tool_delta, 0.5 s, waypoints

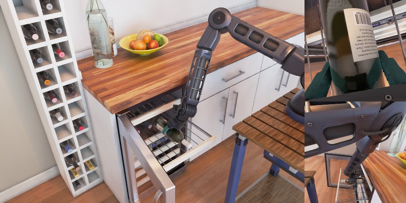R 59 1038 1227, -45 85 25, 78 24 58, 73. Camera 1651, -2 56 83, 100 4 0

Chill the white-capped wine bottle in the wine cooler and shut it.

R500500500500500500527
